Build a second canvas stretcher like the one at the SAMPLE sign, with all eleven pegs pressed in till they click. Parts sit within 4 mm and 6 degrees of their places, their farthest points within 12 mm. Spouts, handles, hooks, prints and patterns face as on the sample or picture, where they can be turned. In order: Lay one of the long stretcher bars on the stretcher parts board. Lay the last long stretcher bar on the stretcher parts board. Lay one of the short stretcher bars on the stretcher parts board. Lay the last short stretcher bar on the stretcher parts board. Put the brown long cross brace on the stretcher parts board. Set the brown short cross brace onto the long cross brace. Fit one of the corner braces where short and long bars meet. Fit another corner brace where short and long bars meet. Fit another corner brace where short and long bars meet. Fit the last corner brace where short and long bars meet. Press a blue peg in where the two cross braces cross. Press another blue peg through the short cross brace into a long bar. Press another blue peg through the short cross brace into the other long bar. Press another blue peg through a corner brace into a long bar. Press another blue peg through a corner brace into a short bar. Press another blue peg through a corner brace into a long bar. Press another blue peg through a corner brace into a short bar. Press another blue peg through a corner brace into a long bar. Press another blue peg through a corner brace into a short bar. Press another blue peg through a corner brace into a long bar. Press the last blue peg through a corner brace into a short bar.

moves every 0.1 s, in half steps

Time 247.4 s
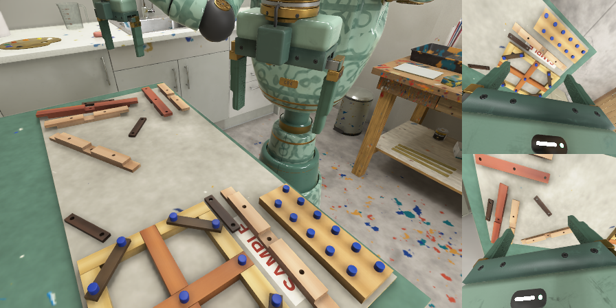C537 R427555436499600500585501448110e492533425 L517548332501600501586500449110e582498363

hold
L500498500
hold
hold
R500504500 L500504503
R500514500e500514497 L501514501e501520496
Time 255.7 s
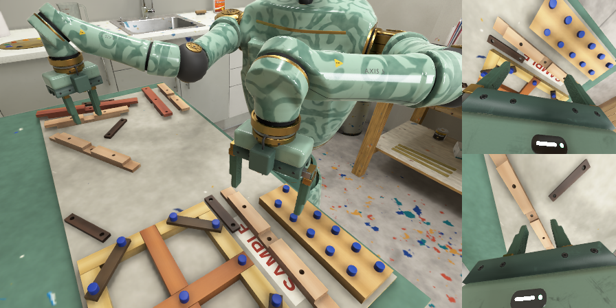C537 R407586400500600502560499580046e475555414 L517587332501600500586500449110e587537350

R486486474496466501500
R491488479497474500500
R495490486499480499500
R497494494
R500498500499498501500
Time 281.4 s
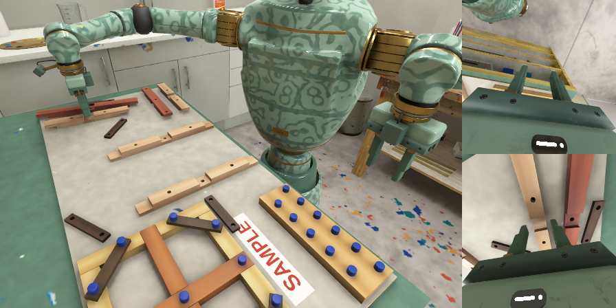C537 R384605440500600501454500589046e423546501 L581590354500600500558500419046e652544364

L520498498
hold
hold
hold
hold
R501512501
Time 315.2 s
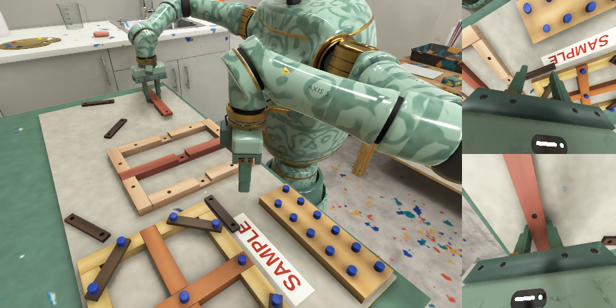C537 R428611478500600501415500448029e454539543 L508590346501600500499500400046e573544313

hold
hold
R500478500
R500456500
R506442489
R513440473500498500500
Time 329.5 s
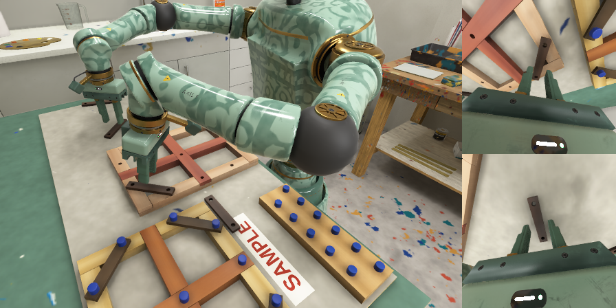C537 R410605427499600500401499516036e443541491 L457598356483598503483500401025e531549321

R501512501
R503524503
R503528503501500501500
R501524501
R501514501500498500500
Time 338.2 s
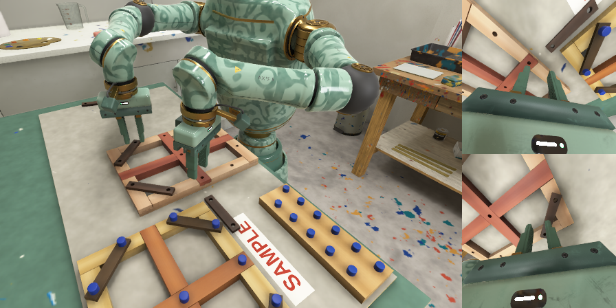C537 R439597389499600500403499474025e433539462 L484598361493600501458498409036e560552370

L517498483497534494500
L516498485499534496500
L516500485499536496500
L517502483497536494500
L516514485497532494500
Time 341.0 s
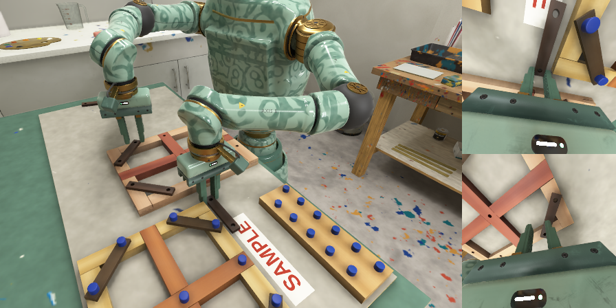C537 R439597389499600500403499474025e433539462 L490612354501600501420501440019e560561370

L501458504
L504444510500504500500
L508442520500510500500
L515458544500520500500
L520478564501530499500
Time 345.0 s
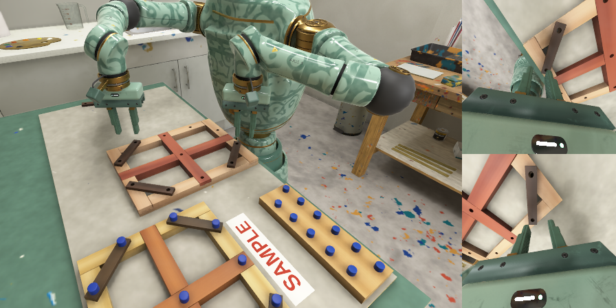C537 R430597401499600499400498497036e420537471 L512596396500600501401500515025e578553372

R453498564500534500500 L562468438
R451498567500536500500 L559476440499500499500
R451498567501536499500 L549480450
R452498566501534499500 L535486464
R452498566501534501500 L525490476
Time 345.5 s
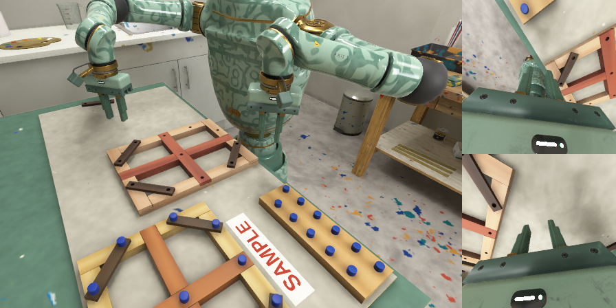C537 R417597419499600499404499530036e405536489 L525590382500600501401500515025e595550378

R452498566501534501500 L513496490
R451498567501536499500 L504498496
R449500565501536499500
R451500564500534500500
R453500564501534501500
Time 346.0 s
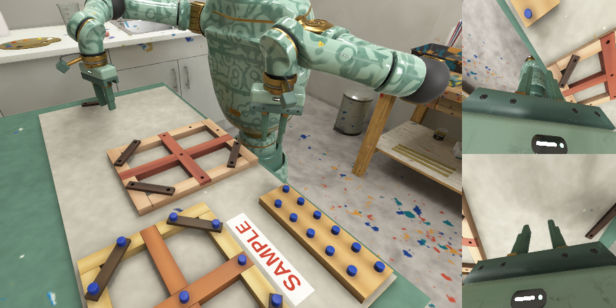C537 R403597437499600499420499560036e396536507 L526590381500600501401500515025e597550379

R453498564501534501500
R452498566500534500500
R452500566501534499500
R452500566501534499500
R453498564500534500500
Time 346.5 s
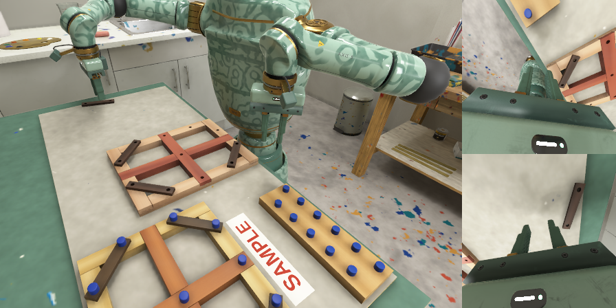C537 R390597455499600500444500583036e393538526 L525590381500600501401500515025e597550379

R451498564501536501500
R452502563501534501500
R459516556500530500500
R468528545500524500500
R481532526501514501500
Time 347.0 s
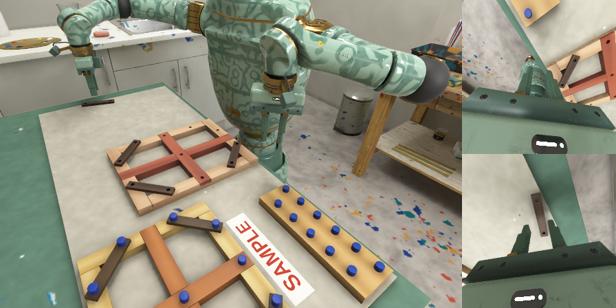C537 R379601470499600500469500595036e393541540 L525590381500600501401500515025e597550379

R494528508
R501516501500500500500
R501504501
hold
hold
hold
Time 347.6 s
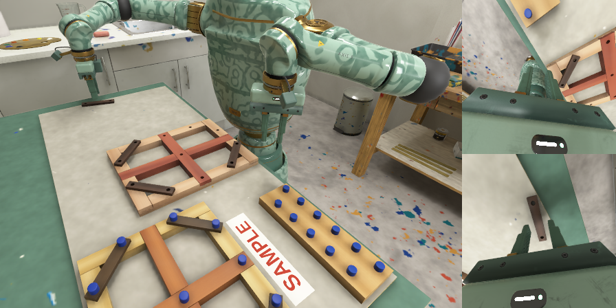C537 R379605471499600500469499595036e393543541 L525590381500600501401500515025e597550379

R501514499
R501528499
R500530500
R500526500
R501514501
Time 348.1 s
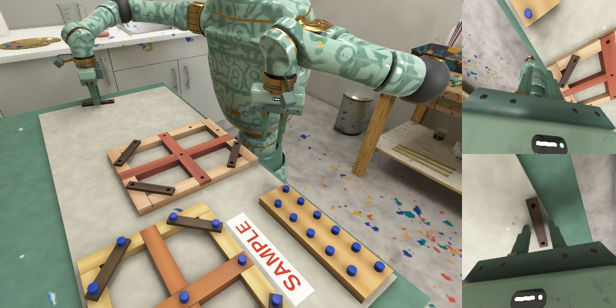C537 R379611470499600500469499595036e393545540 L525590381500600501401500515025e597550379

hold
hold
R500500500499500499464
hold
R501500501500500500500
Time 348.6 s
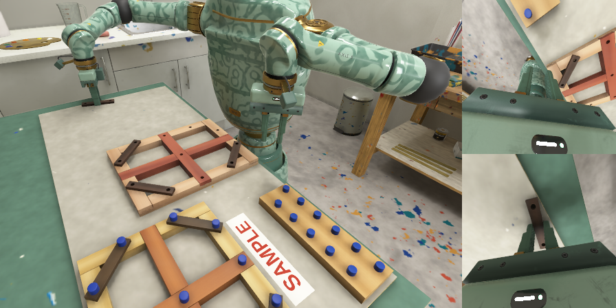C537 R379611470499600500469500595019e393546540 L525590381500600501401500515025e597550379

R501498501
hold
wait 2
R500478500
R503458500
R511444497500502500500
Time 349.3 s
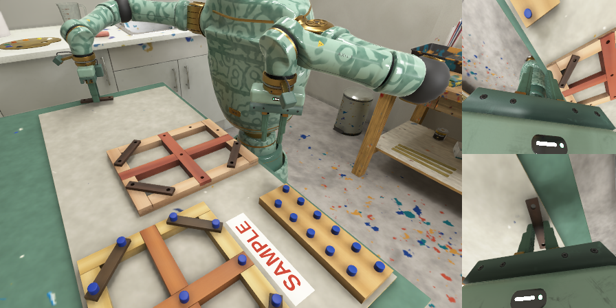C537 R379607470499600500469500595019e393544541 L525590381500600501401500515025e597550379

R524440491
R551456476500506500500
R579478463500510500500
R589494459501512499500
R593498458501514499500e498492449
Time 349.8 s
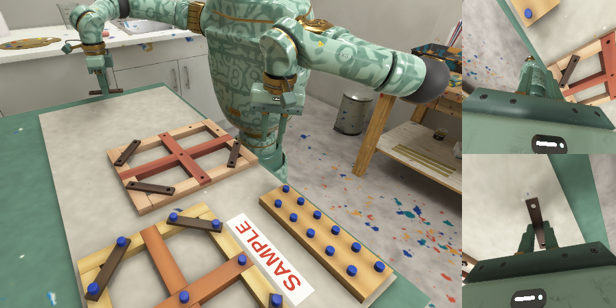C537 R395598463499600500476499597019e393540535 L526590381500600501401500515025e597550379

R593500458499514499500
R593500458499512499500
R593500458499512499500
R593500458499512499500
R596498458500512500500
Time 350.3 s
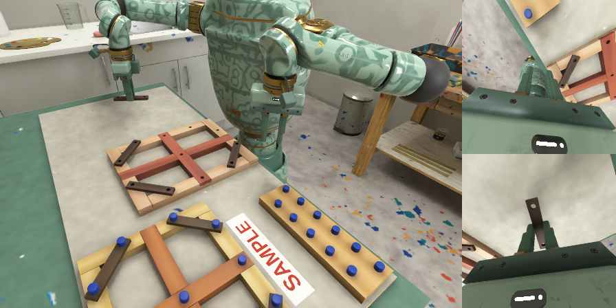C537 R420598451499600500488500599019e394540518 L525590381501600501401500515025e597550379

R596498458501512499500
R594500457499514499500
R591500457499514499500
R591498459499512499500
R593498458499512499500
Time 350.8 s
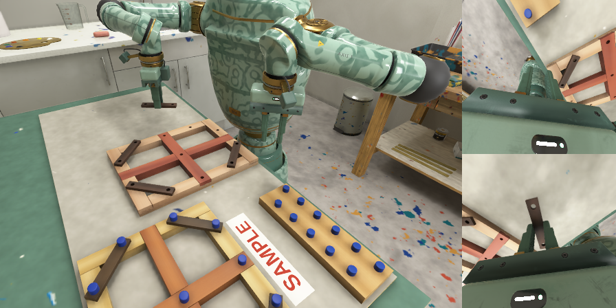C537 R446598439499600500501500600019e401542494 L525590381501600501401500515025e597550379

R594500457499512499500
R593500458499512499500
R591498459500512500500
R589498459500512500500
R581500463499512499500
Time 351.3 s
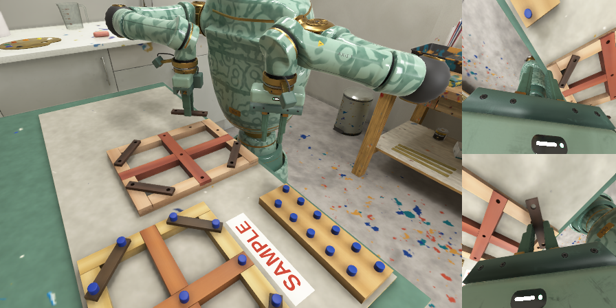C537 R471598427498600501513499599019e417543473 L526590381501600501401500515025e597550379

R564504472499508499500
R534514484499504499500
R511524495
R500524500
R499518501
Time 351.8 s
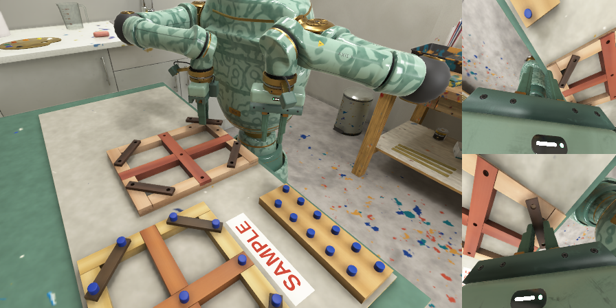C537 R480602423499600500517500599019e424547467 L525590381500600501401500515025e597550379

R500510500
R500504500
hold
hold
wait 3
R500506500
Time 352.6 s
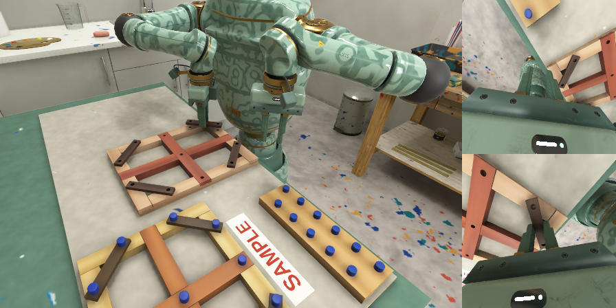C537 R480604422499600500517500599019e423548467 L526590381500600501401500515025e597550379

R499514496
R499514496
R500508500500502500517
R500504503
hold
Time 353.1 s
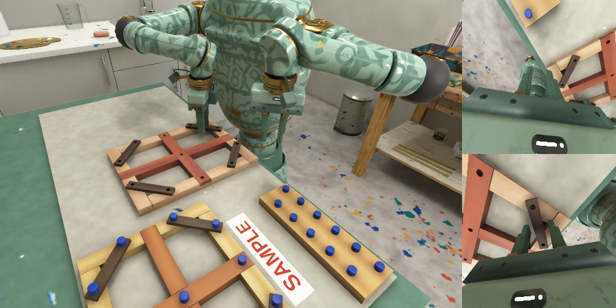C537 R480607422499600500518500598036e424550467 L526590381500600501401500515025e597550379

hold
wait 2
R500476500 L506508483500500500504
R496456504 L513518462
R475450524 L521528441
R451454547 L524534424
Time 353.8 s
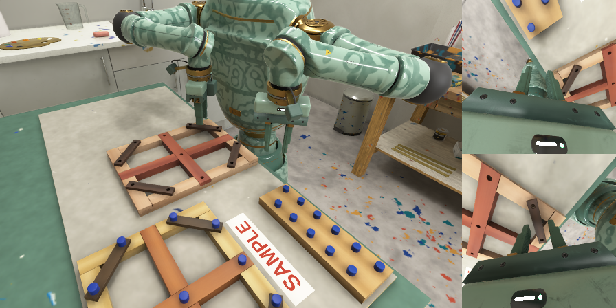C537 R477599424499600500518500598036e421545469 L528594373500600501401500515029e599551381

R432466562 L523534425
R426478568 L520532437
R424482571 L516524454
R422482572 L510516471
R422482572 L503506486
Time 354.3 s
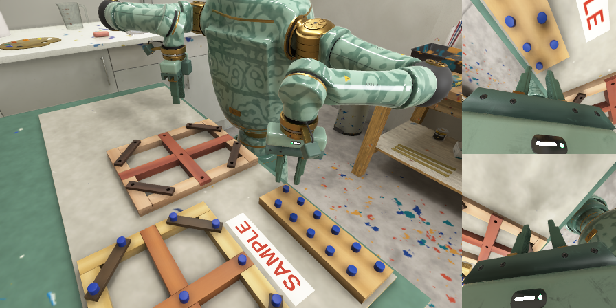C537 R458592442500600500518500598036e404541490 L533602358500600501401500515029e601553382

R424482571501500501500 L501500496
R422482572
R425482572
R424482573
R424482571
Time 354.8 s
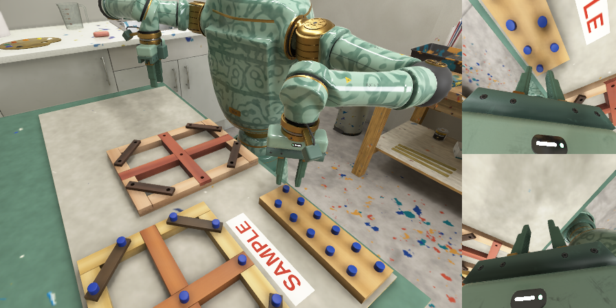C537 R437587461500600500518500598036e394538519 L533602357500600501401500515029e601553382

R424484571501500501500
R424484571
R431484564
R442486555 L500500500
R458490540
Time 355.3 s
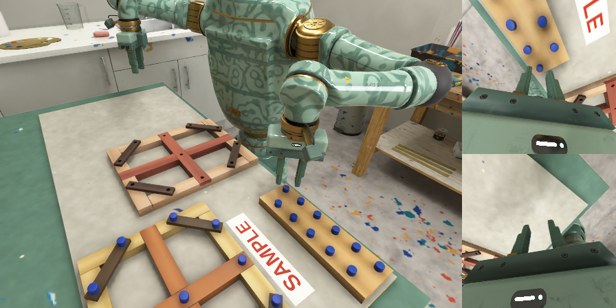C537 R418583479500600499518501598036e395538547 L533602357500600501401500515029e601553382

R473492526
R486496514501500501500
hold
hold
hold
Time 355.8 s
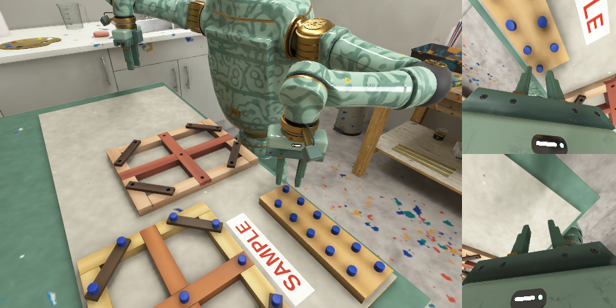C537 R414582482499600500517500598036e396539551 L533602357500600501401500515029e601553382

L500508500
L500518500
L499522501
L500520500
L500510500
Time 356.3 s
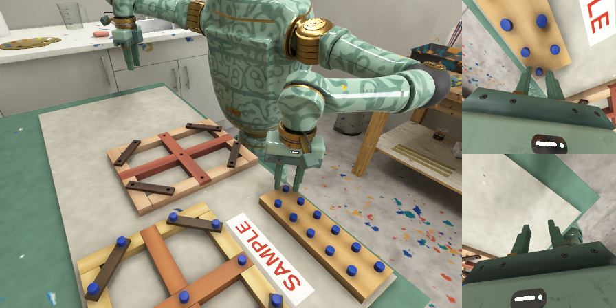C537 R414582482499600500518500598036e396539551 L533607357500600501401500515029e601554382

hold
hold
L500500500500502500471
hold
hold
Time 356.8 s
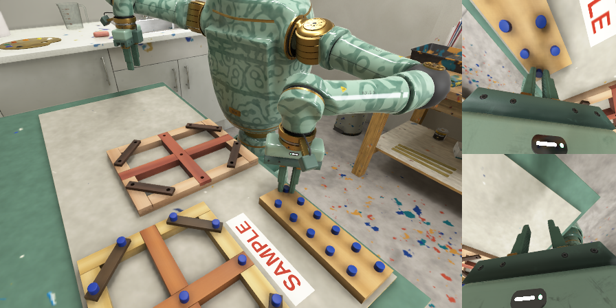C537 R414582482499600500518500598036e396539551 L533607357500600501401500516013e601554382

hold
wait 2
L501480501
L500460503
L496444504
L484440510
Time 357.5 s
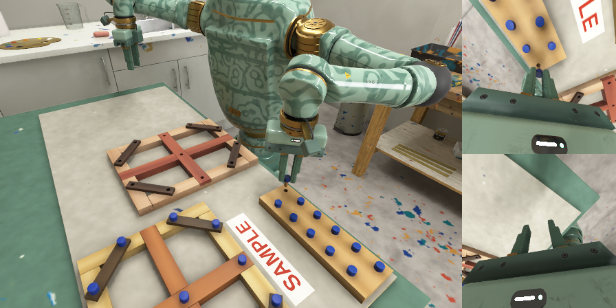C537 R414582482499600500518500598036e396539551 L532598358500600501401500516013e601553381

L453458523
L421484539
L407496548
L403498549
L404500548
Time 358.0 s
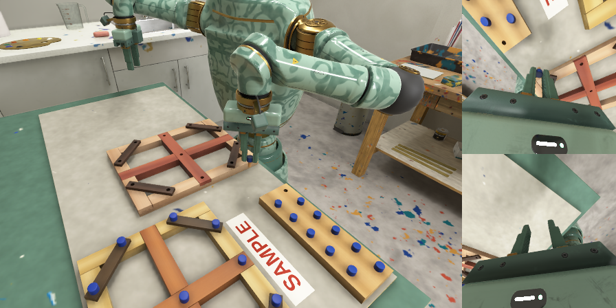C537 R414582482499600500518500598036e396539551 L509594369501600501401501516013e583553373

L403500549
L404498548500500503500
L404498548
L404498548
L406502549
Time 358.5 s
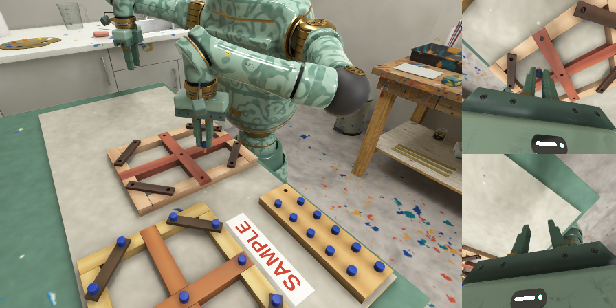C537 R414582482499600500518500598036e396539551 L483594382501600501401501516013e556553370

L417514541
L433526534
L456528523
L476524512
L490514504
